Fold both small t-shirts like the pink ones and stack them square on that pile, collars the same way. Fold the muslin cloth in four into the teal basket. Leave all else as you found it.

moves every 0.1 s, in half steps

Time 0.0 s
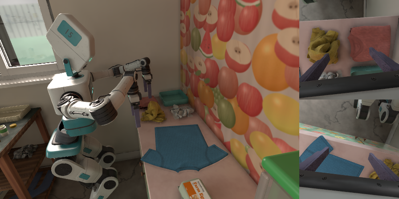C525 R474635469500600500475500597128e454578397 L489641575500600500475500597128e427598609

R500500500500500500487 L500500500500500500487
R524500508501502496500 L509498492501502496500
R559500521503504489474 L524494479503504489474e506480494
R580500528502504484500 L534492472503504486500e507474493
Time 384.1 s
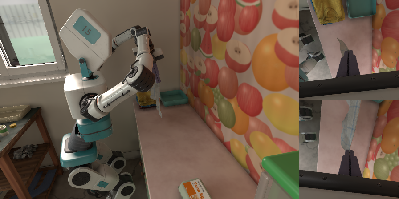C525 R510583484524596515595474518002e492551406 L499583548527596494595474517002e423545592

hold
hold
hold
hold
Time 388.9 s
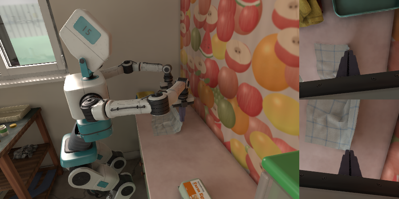C525 R544654490501599512598497517002e507584416 L533654554505599490598497518002e456582576

hold
hold
hold
L500498500
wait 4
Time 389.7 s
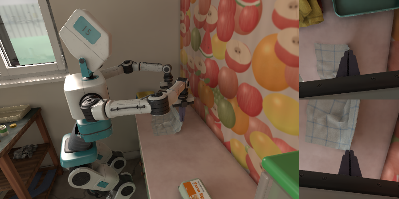C525 R544653490501599512598497517002e507584416 L533653554505599490598497518002e456581576

R485498495497502503500 L489502500503502503500
R468498492496504504500 L480506500503506506500
R459498492496504504500 L479508501503508506500
R459500492494504506500 L479508501501508507500
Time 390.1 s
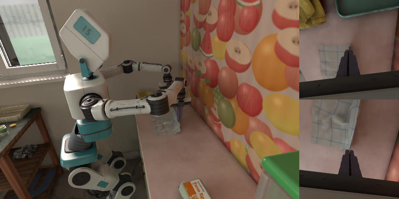C525 R538653489499600509599499515002e507583414 L530654554502600492599499514002e455581577

R461500491494504506500 L479508501501508507500
R462500492496504507500 L479508501503508506500
R461506494497504508500 L475512500501506507500
R458512494497502508500 L475516500501504510500
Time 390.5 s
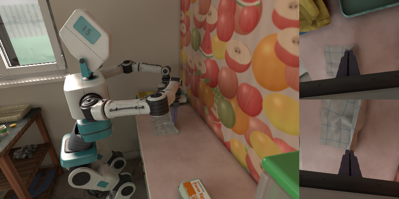C525 R529654487495600507599504512002e506583413 L524656554496600492600504509002e455582578

R458516494498500510500e499502493 L473518498501504510500
R461516494498502510500e499502493 L473516498500504508500
R461514494498502510500e499504493 L472518499500504508500
R459516495498502510500 L472520499500506508500
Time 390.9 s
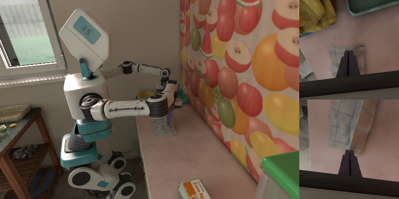C525 R520657486488599506599511511002e506584411 L518660553489599493599511505002e454584579

R465526495498502507500 L475524500500506508500e501508501
R468534495500502506500 L477528500500504506500e499504504
R468540495500502506500 L479530498500504506500
R468540495499502504500 L482528501501504504500
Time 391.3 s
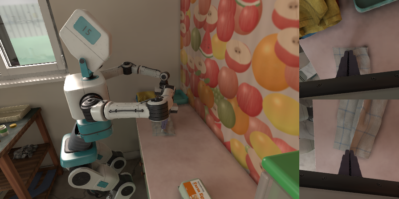C525 R513664485483598506598516509002e506587409 L513666552484598493599516502002e454585580

R479534495 L487526501
R489528497 L493520501
R493526498 L496518501500500500500
R494524500 L496518501
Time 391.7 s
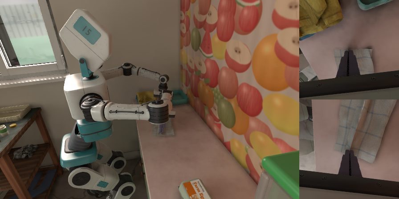C525 R509670485483598505598517508002e506590409 L511671552483598493599517500002e453588581

R497514500
L500502500
hold
hold
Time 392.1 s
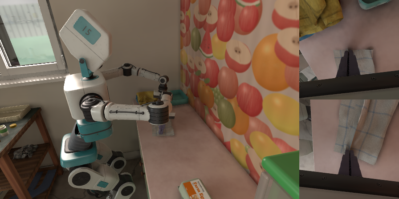C525 R509672485483598505598517509002e506591409 L511672552483598493599517500002e453588582

R501506499497498491500 L501508501504502490500
R501510499493498481500 L501512501507502482500
R499510499492500477500 L501512501509502478500
R499512499493500479500 L501512501509502478500
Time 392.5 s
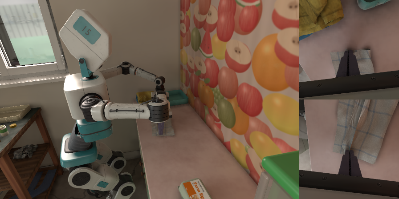C525 R509673485496600501600504509002e506589411 L511674552496600498600504499002e450586586

R500512497496500487500
L501504501503502497500
R501512499
L501504501500500500500
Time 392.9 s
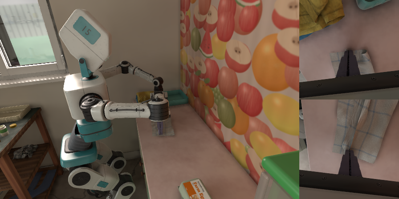C525 R509673485500600500600500509002e506588412 L511674552500600500600500499002e449585588

hold
R500512497499500501510 L500506503500500500506
R497514497499500501507 L497506503
R496518496499500501512 L494506503500500500513
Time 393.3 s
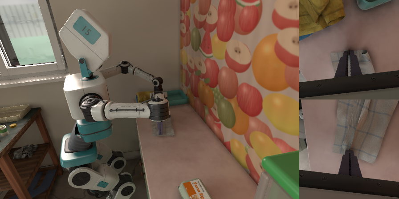C525 R508673485500600500600500509002e506588412 L510674552500600500600500499015e448585588

R493520496 L494506503
R492522497499500501515 L493506501501500501507e500496500
R496510501 L492506500e499490499
R493510498499500501504 L493506498500500500506e499496501
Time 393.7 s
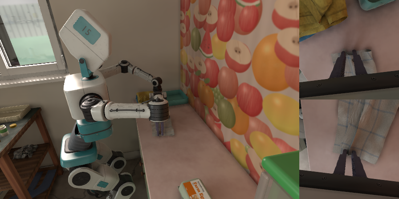C525 R508675484500600500600500509020e506589412 L509675553500600500600500499028e448584589

R493510498 L492506500
R493510498499498501503 L492506500499500501506
R492510500 L492504500
R493510498499500501504 L493506498501500501505
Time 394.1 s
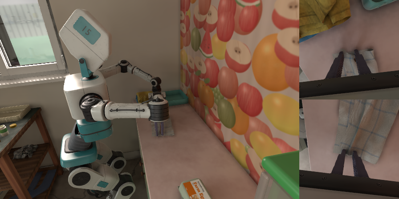C525 R507675484500600500600500509026e506589412 L507675553501600500600499499039e447583590

R493510498 L493506498
R493510498499500501503 L493504498500500503506
R493510498 L492504500
R493510498499500501504 L493506498500500500504
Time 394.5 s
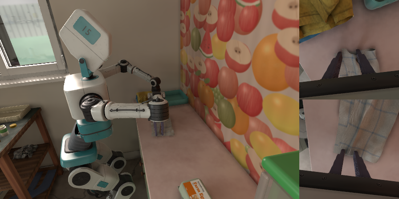C525 R506675484500600500600500509032e506589412 L506675553500600500600500499050e446583591

R492510497 L493506498
R493510498 L493504498
hold
hold
hold
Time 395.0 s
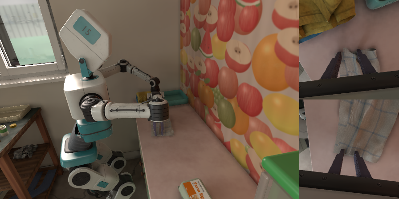C525 R506675484500600500600500509032e506589412 L505675553501600500600499499050e445583592

R494488497499500501503 L497482500500502503500
R493464498499502501504 L497460500499504504500
R499446501500504500500e497470497 L500446497
R499444501503508500505e495466491 L503446497501504501500
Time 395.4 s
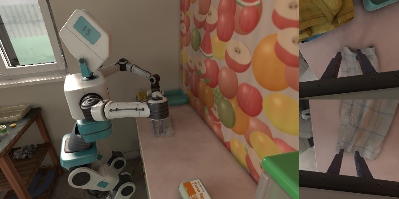C525 R505668484500600499600500507036e506586411 L505667553500600500600500497049e444580592

R496450501504518499500 L510450490501516501500
R490454501506526500504 L519454482500528500503
R486456503506530500500 L523456478499532501500
R484456501506534500505 L523456478500534500500e517482472
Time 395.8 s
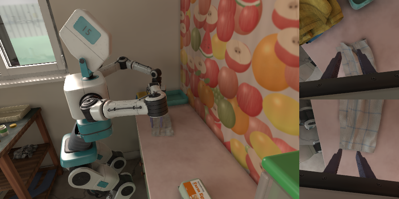C525 R503657484500600503599500489045e504580408 L508657549499600500598501480049e446576589

R486456500507534499500 L523456478500532500500e515480472
R486456500507532499504 L523456478500532500500e515484472
R487456501507532499500 L523456478500532500500
R487458501506530500500 L522460479500530500500
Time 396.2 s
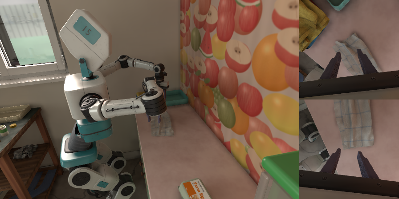C525 R500647484503600508593500464054e502576404 L513646545499600500590501456052e450572582

R490476501503518500500 L513476488500518500500
hold
hold
hold
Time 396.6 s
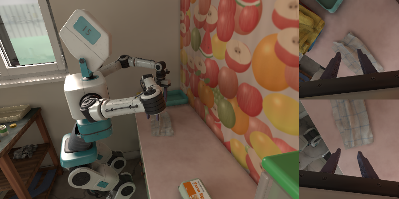C525 R498644485504599509590501457054e502574403 L515643543499600500586501449052e451572580

hold
hold
hold
L501502501
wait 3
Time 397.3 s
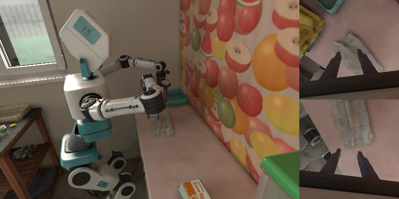C525 R498644485504599509590501457054e502574403 L515644543499600500586501449052e451572580

R511512523497488500497 L494514500500486500497
R520526544496476501494 L489528503499470499500
R524532551496472501500 L489534505499464499500
R524530551494472500491 L489530503499464499492
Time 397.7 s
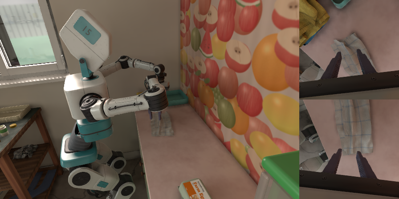C525 R503650494502600506596500473045e505577412 L513649544500600500595500468041e450574583

R524530551494472500500 L487530501500464500500e494500508
R524532551494474500497 L489532505500464500496
R524532551497474500500 L489532503497464500500
R522532549497474500500 L489536503497466500500
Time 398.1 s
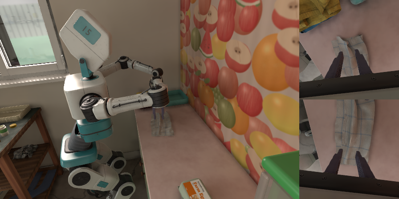C525 R508657505500600502600500494042e508580427 L511657544500600498600500496037e449575585

R512550536497484500500 L491552503500480500500
R502566523 L496566501
R498558510 L500558500e509526497
R499542501 L503540500e506512494
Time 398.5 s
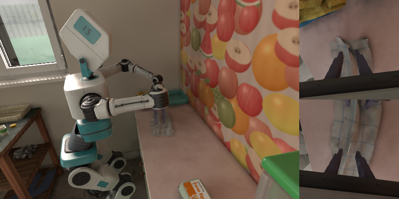C525 R509669509500600501600500498042e508587435 L510669545500600499600500502037e450580586

R500534500501500499500 L500534500e504512496
R500532500e501510501 L499532499e504520499
R500518500 L500518500e503514500
Le500502500
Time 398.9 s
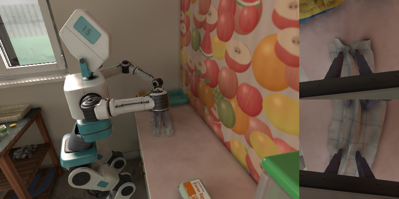C525 R509674509500600501600500498042e508589435 L510674545500600499600500501037e450583585

hold
hold
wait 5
R500502500
R500504500
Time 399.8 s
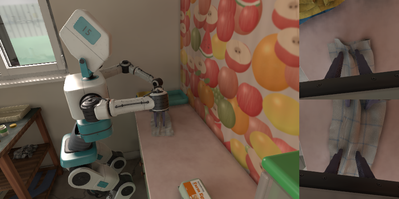C525 R509674509500600502600500498042e508589435 L510674545500600499600500501037e450583585

R500506500
R500506500
R497506500500500500508 L499502499500500500509
R494506500 L493502498
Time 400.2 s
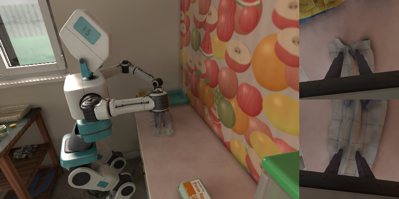C525 R509675509500600502600500498042e508590435 L510674544500600499600500501037e450583585

R492506500500500500517 L489502500500500500519
R489506500 L490500501
R487506498500500500524 L492500500500500500511
R487504498 L492500500
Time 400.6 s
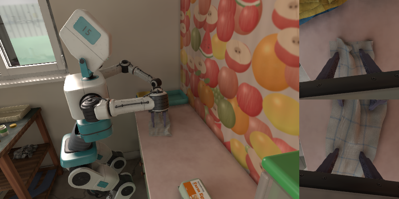C525 R507675509500600502600500498066e508590435 L508674544500600499600500501065e449583587

R487504498500500500509 L490502501500500500509
R489504500 L489502500
R492504500 L492502500
R494504500 L497500500
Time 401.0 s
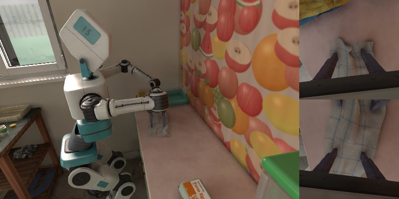C525 R505675509500600502600500498075e508590435 L506675544501600499600499501074e448582588

hold
hold
R497478497501502501497 L500476500499500501497
R497452497503502500495 L503450500499502501496
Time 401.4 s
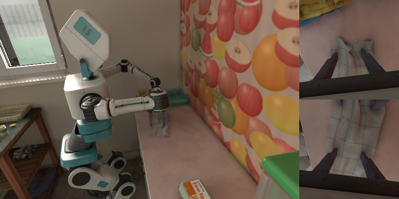C525 R505671509500600502600500497075e508589435 L506671544500600498600500501074e448582588

R499440496504504499500 L503440500499504501500
R497444497506506500500 L504444499499506501500e496474499
R492460500506516500500 L509462489500516500500e504478487
R484478504506528497495 L516478476500530500496
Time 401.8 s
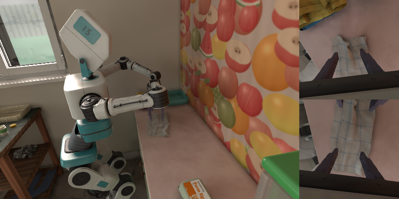C525 R503661509501600507599500488065e508583430 L507661543500600498600500491065e447576587

R482486504506534497500 L517486472499536501500
R484486504506534497500 L517486472499536501497
R483486503506534497500 L517488472499534501500
R483486503506534497496 L517488472497534500500
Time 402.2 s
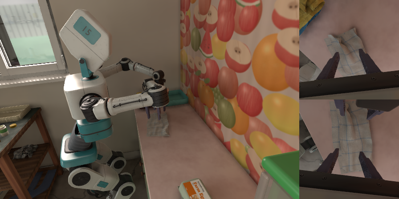C525 R499658509506599510593498462061e508581429 L511658536497600497593501464063e452578582

R484486504506534497500 L517486472499536499500
R483486505506534497500 L519484473500536500496
R482486504506534497500e497480508 L519486473500534500500e518498466
R483486503506534497495 L517488472499534499500e516494468
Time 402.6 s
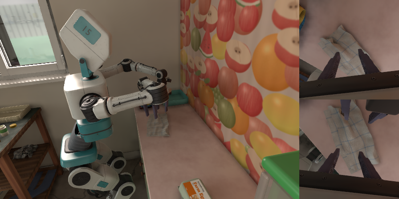C525 R496655510512599513579498439056e507577430 L515654530497600497580501440059e455578575

R483486503506534497500 L517486472497536500500
R483486503506534497500 L517486472499536501495
R483484503506534497500 L517486472500534500500
R484488504503534497500 L516488473499534499500
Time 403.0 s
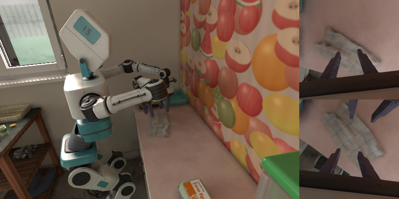C525 R492651511517598513561500420056e506574432 L519651524495600497561501421054e459578567

R494500506501532499500 L509500480500534500500
R504514510501532499497 L502514487500532500500
R507520510500532500500 L497520489500532500500
R507520513500532500500 L497520491499532499500
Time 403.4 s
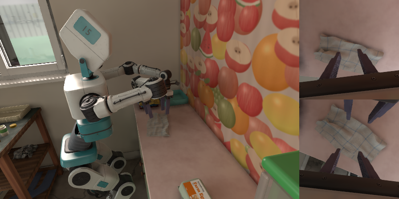C525 R492654513520598509539500408053e506574438 L519654521494600498539501408054e460581564

R508520511500532500500 L497520489499532499500e503506494
R507520510500532500500 L497520489500532500500e503502489
R507518510500532500500 L497520489500532500500
R507518510500532500500e495502527 L496520490500532500500
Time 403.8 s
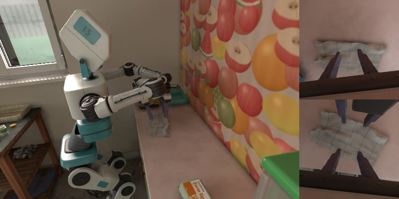C525 R494659515522598503515500401053e505576444 L519658518494600499515500401054e461583562

R507518510500532500500 L497520489500532500500
R507516510501530499500 L497518489500530500500
R504512507501518499500 L499512493500518500500
hold
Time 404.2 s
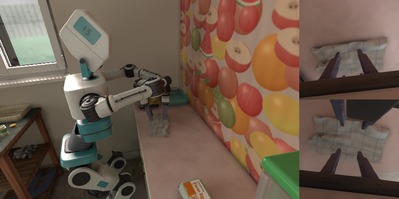C525 R495662517522597500497500400053e504577449 L518662517494600501497500400054e462585560

R500500500500500500500
hold
L501502501
R506510503499502499500 L504512501500502500500
R511520506499506496500 L507522502500506500500
R514524506499508496500 L507528502499508501500
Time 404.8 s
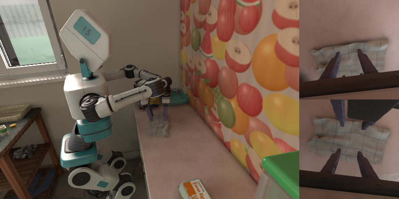C525 R496664518524597498495500400053e504579451 L519664517494600501495500400054e462587559

R511524506501506496500 L507528502499506501500
R507528504500504497500 L504528501500504500500
R503530500 L500528500
R500528500 L500528500
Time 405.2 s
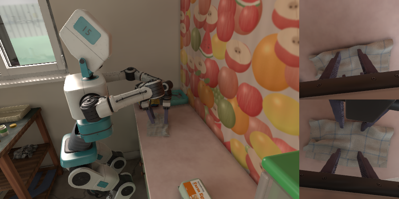C525 R498670519526597497491499400053e504582453 L520670517493600500492500400054e463591558

R499526501 L500526500
R500516500 L500516500
L499506499500500500497
L500500500500500500509
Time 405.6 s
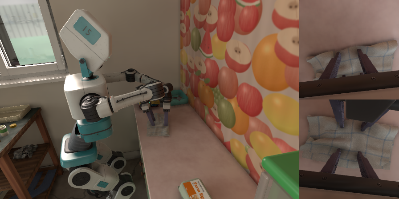C525 R498673519526597497491499400053e504584453 L520674517494600500492500400054e463593558

hold
L500500500
hold
hold
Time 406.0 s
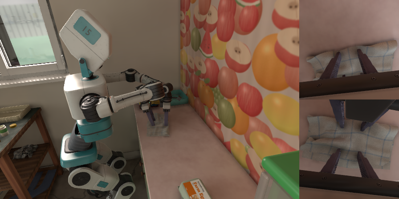C525 R498673519526597497491499400053e504584453 L520674517494600500492500400053e463593558

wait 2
R500502500
R500504500 L500502500
R500506500 L500504500
R500506500 L500506500
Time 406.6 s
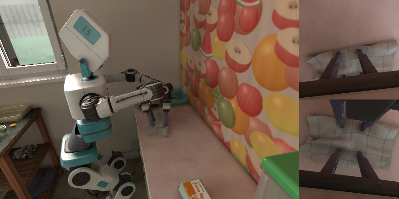C525 R498674519526597497491499400053e504584453 L520674517494600500492500400053e463593558

R500504500500500500490 L500504500500500500491
R500506500
L500504500
L500506500
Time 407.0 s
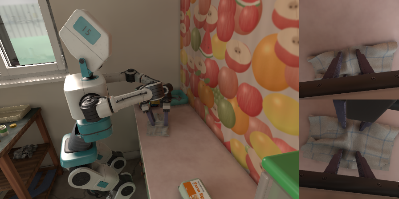C525 R498674519526597498491500400043e504584453 L520675517494600501492500400044e463593558

hold
hold
R499506499500500500490 L500506500499500501490
R499508499
hold
